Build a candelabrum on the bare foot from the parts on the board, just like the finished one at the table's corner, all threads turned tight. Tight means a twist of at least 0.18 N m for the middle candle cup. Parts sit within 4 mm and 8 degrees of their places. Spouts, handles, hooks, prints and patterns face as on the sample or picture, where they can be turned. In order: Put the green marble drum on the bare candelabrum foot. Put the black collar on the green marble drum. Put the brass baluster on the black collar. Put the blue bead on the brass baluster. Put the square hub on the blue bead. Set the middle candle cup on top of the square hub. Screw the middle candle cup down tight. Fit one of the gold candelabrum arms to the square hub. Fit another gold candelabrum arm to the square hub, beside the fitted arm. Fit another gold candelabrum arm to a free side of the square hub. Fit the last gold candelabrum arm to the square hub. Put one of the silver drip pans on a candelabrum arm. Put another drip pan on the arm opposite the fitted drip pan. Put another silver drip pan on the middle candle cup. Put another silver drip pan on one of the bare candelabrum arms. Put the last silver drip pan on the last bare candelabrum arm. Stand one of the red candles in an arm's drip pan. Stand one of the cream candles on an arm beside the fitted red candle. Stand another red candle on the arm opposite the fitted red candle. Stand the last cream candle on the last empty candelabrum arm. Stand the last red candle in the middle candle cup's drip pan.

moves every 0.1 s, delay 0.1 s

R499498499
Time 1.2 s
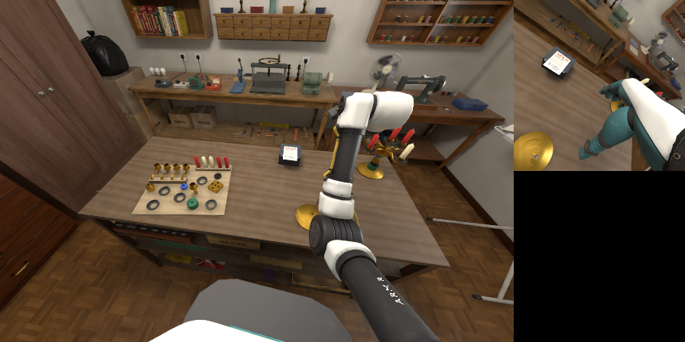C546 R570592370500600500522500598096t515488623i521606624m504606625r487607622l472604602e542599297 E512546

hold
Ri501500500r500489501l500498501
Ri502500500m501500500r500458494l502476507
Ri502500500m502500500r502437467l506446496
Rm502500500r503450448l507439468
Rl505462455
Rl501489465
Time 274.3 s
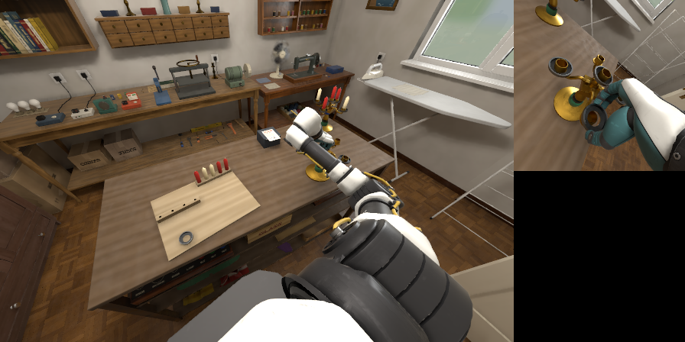C546 R563622402503600503588496546046t515514624i524575626m507576625r490543556l478542550e575595318 E463546

Rt501518497
hold
R499499499t501521497i498488498m500492498
R499503499501500500500
R499506500t501522496
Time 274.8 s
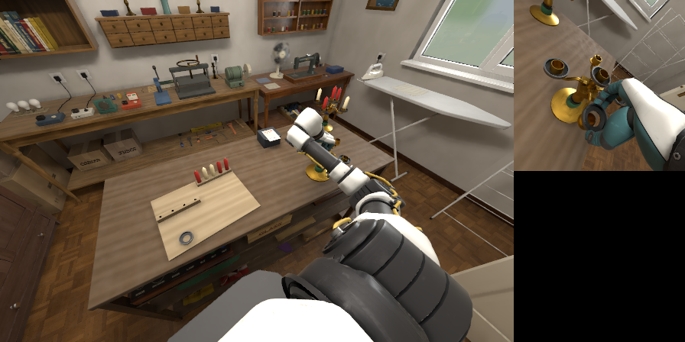C546 R564622402503600503589495546046t515514624i524575626m507575625r490543556l478542550e575595318 E463546

R499509500501500500500
R499509500t502520497
R499512499
R499512499
R499508499
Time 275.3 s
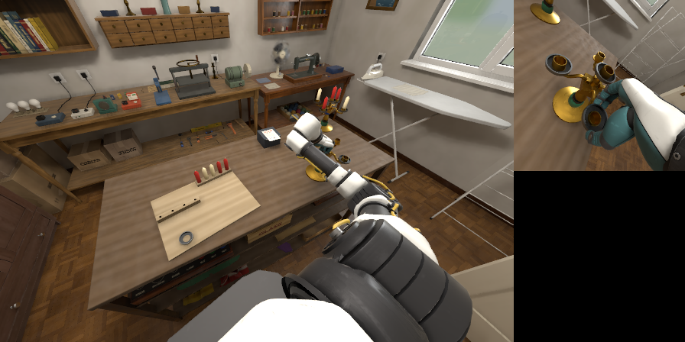C546 R564628403503600504589495546046t515514624i524575626m507575625r490543556l478542550e573599316 E463546

hold
Rt501519497i499489498m500493498
hold
hold
Rt501509499i499495499m500496499
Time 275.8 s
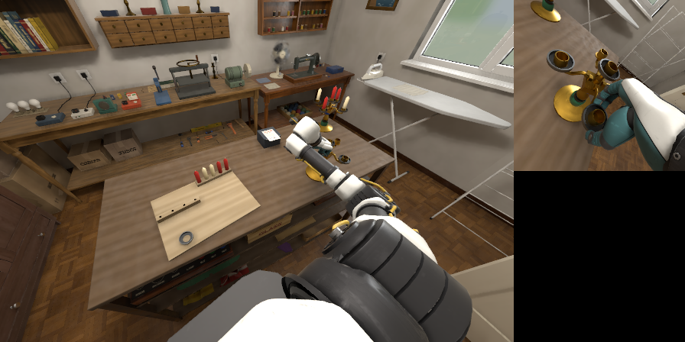C546 R564629403503600504589495546046t515514624i524575626m507576625r490543556l478542550e573599316 E463546

Rt501500500i499500500m500499500
Rt500498500i500502500m500502500
Rt500496500i500504500m500504500
R499499499t500495500i500508500m500507500r500499502l500499501
Rt500497500r500497503l501497503
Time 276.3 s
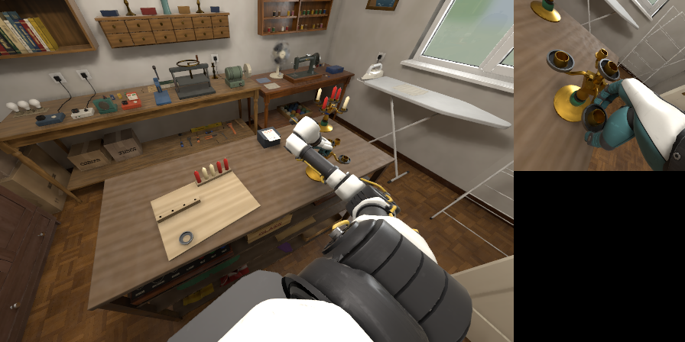C546 R564629403503600504589495546053t515510624i524578626m507579625r490543556l478542550e573599316 E463546

Rt500501500i500503500m500503500r500498506l500498503
Rr500499504l501499506
Rr500500503l501499505
Rr500500502l501500502
Rr500500502l500500502
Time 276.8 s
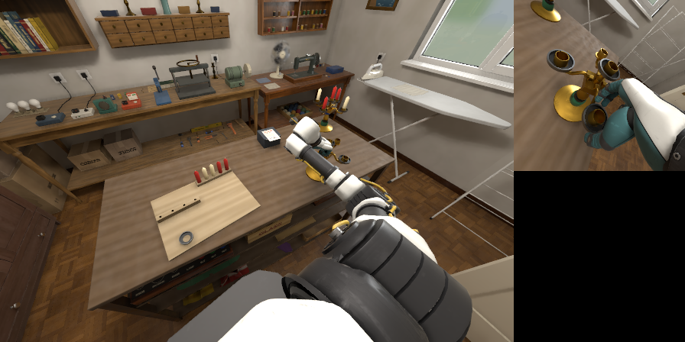C546 R564630403503600504589495546058t515510624i524583626m507583625r490540562l479539557e573599316 E463546

Rr500500502l500500502
Rr500500502
R499496499t500498500i500502500m500502500r500500502
R499486499r500500502
R495475498500498500500
R479475498500489500500
R461484497500479500500
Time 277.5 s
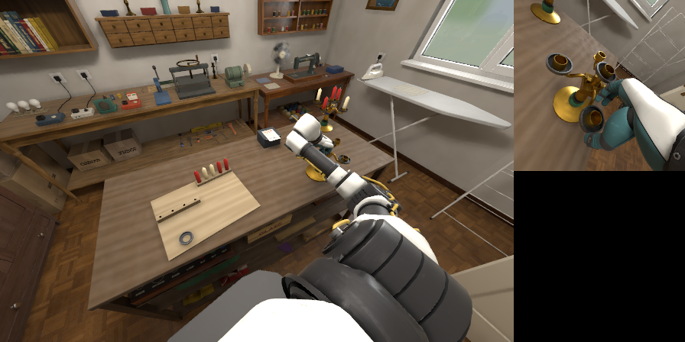C546 R562624402503600504588495548061t515509624i524585626m507585625r490540566l478539559e574597317 E463546

R448498496500471500500
R444509496500468500500
R444516497499468500500
R447517498499470500500
R456514498500476501500
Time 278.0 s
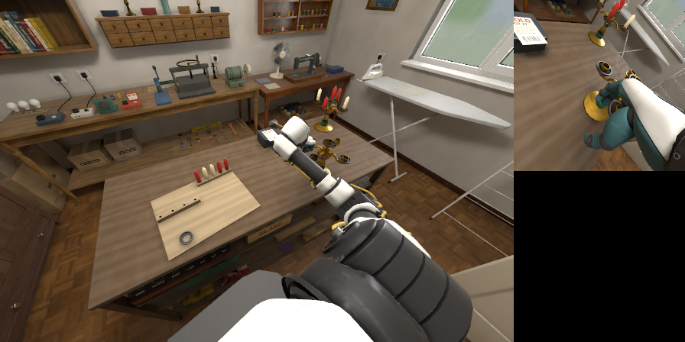C546 R537626401501600504554496584061t515509624i524585626m507585625r490540566l478539559e563609314 E463546

R468509498500482501500
R483504498500490500500
R494500499500496500500
hold
hold
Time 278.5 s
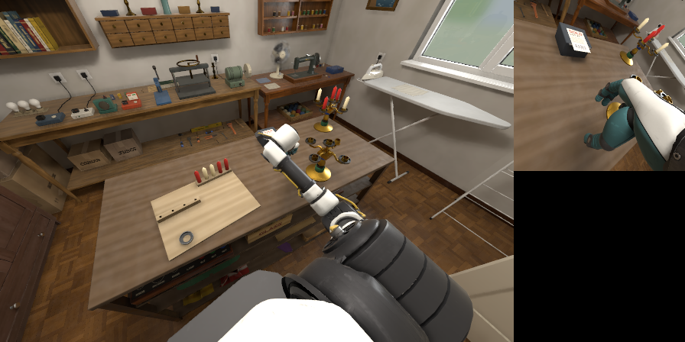C546 R526630401500600504534496594061t515509624i524585626m507585625r490540566l478539559e559613312 E463546

hold
B501503505
B503511519
B505521538
B507529552
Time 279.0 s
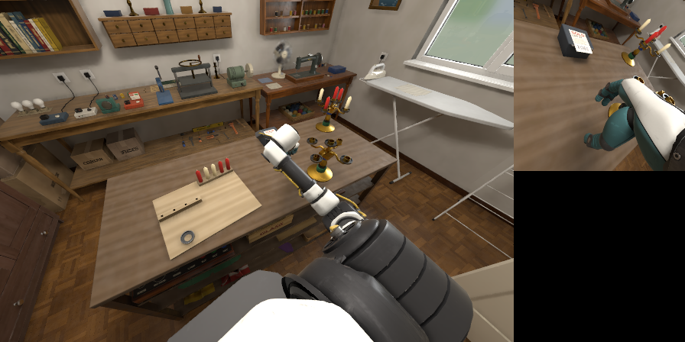C546 R525630401499600504534496594061t515509624i524585626m507585625r490540566l478539559e554613312 E463546

B507530554
B506525545
B504515527
hold
hold
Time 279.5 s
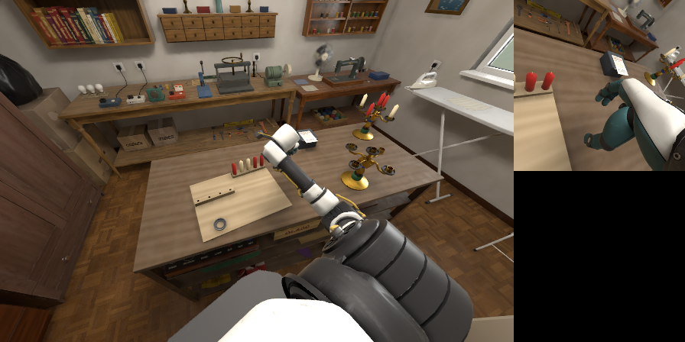C546 R528629401500600504535496594061t515509624i524585626m507585625r490540566l479539559e563612313 E463546

hold
hold
hold
hold
hold
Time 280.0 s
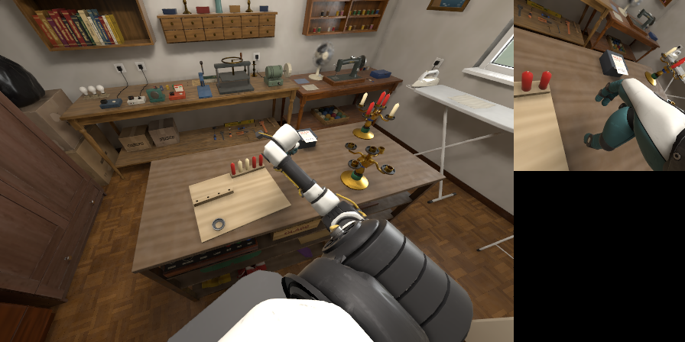C546 R526630401500600504534496594061t515509624i524585626m507585625r490540566l478539559e558613312 E463546

R500499499
hold
hold
R489502490500491500500
R478506481500481500500
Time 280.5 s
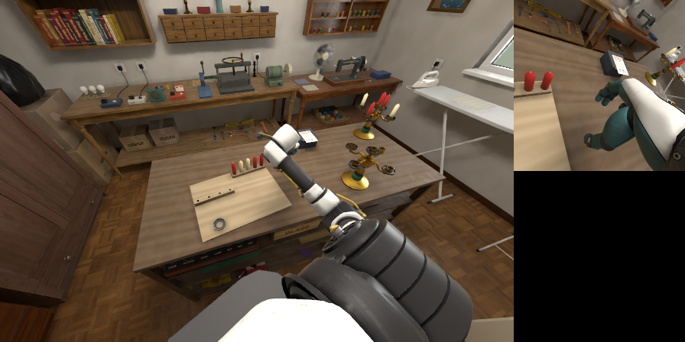C546 R526630401500600504534496594061t515509624i524585626m507585625r490540566l478539559e559613311 E463546

R468510472500472500500
R464511468499468500500
R462512466499465500500
R461513465499464500500
R461513466499464500500
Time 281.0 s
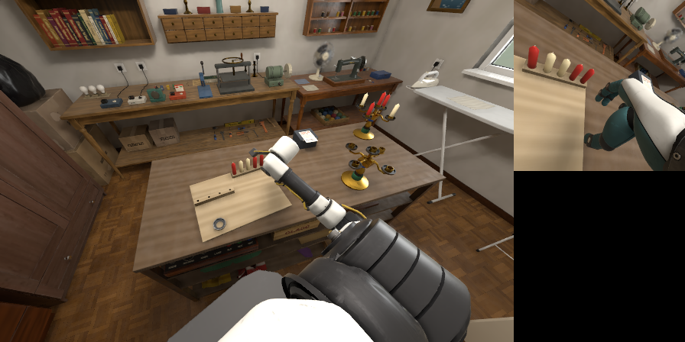C546 R510636387499600503483497599061t515509624i524585626m507585625r490540566l479539559e564617302 E463546

R460513466499465500500
R460513466500465500500
R460513466500465500500
R461513467499465500500
R461513467499464500500
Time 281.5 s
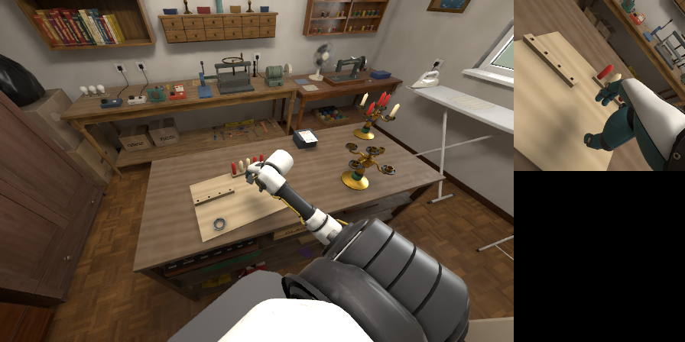C546 R491643370498600501430498571061t515509624i524585626m507585625r490540566l479539559e556624295 E463546

R461513466500464500500
R461513466500465500500
R461513466500465499500
R461513466500465499500
R462513467500465499500
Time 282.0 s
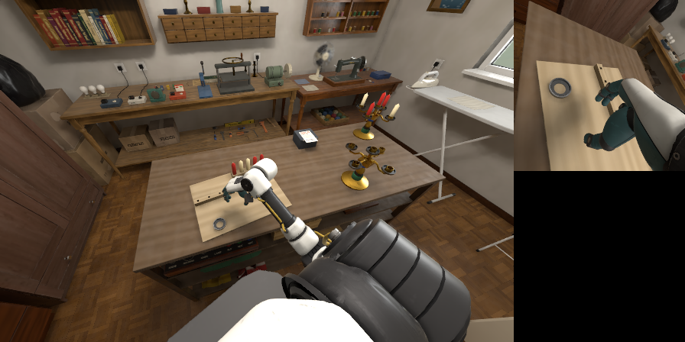C546 R472650353499600500402499518061t515509624i524585626m507585625r490540566l479539559e534631289 E463546

R464512469500467500500
R470509474500472500500
R478506480500480500500
R488502489500489500500
hold
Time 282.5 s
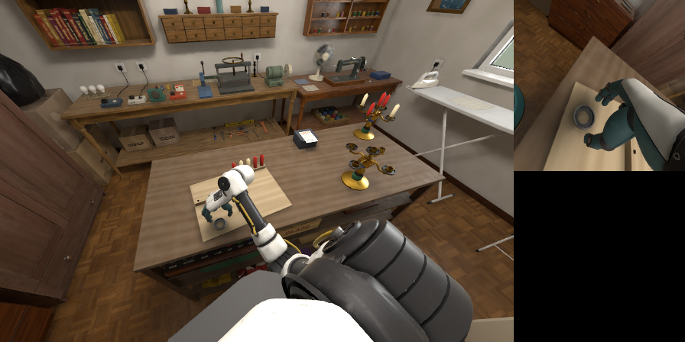C546 R458656340500600500404500471061t515509624i524585626m507585625r490540566l479539559e516631285 E463546

hold
hold
hold
R499513500
R499525500
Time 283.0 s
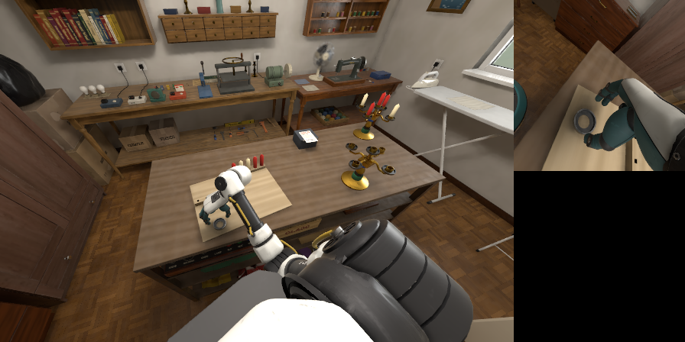C546 R457656340500600500405500470061t515509624i524585626m507585625r490540566l479539559e516631285 E463546

R500530499
R500523499501500500500
R500513499
hold
hold
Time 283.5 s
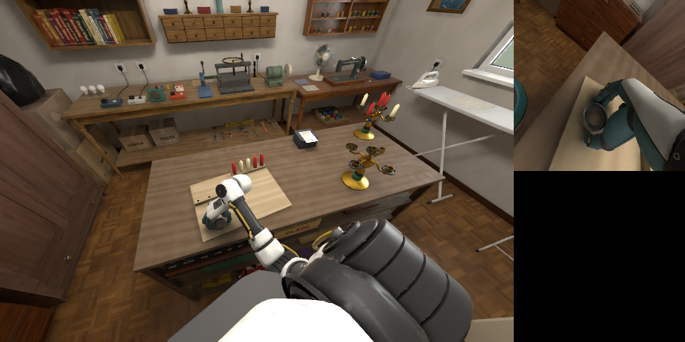C546 R457667341500600500405500470061t515509624i524585626m507585625r490540566l479539559e517632283 E463546

Rt500505500i500495500m500495500
Ri500490500
Rt500505500m500495500
Rt500504500i500495500m500495500
R500500499t500504500i500499500m500495500
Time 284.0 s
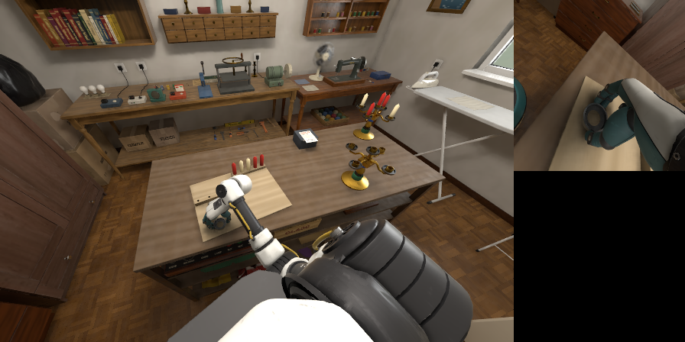C546 R457667341500600500405500470050t515513624i524578626m507579625r490540566l479539559e517632283 E463546

Rt500508499i499494499m500497499
Rt502525495i498485497m499490497r500500497l500500498
Rt503540488i498477495m499482494l501500497
Rt504542486i498476494m499480494r500500497
Ri498475494m500480494r500500497l501501498
Rt504537489i498477495m500482495r500500497l501501498
